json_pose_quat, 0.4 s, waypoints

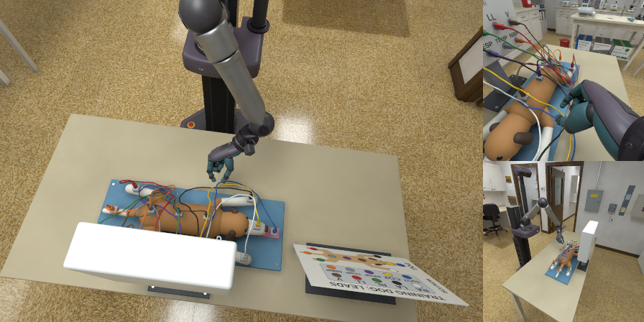R 543 90 154, 54 0 -84, 0 -100 -1, 6, tips 15 32 124, 16 62 125, 7 44 74, -10 40 65, -21 39 58. Base. Camera 920 159 1079, -44 0 -90, -12 99 5
{"arm": {"position": [0.543, 0.090, 0.154], "rotation": [0.002, -0.959, 0.001, -0.284], "gripper": 0.006, "thumb": [0.015, 0.032, 0.124], "index": [0.016, 0.062, 0.125], "middle": [0.007, 0.044, 0.074], "ring": [-0.010, 0.040, 0.065], "little": [-0.021, 0.039, 0.058]}, "base": [0.000, 0.000, 0.000]}

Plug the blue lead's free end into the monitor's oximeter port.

{"arm": {"position": [0.546, 0.091, 0.141], "gripper": 0.007, "thumb": [0.015, 0.031, 0.124], "index": [0.015, 0.062, 0.125], "middle": [0.007, 0.043, 0.075], "ring": [-0.010, 0.040, 0.066], "little": [-0.021, 0.039, 0.059]}}
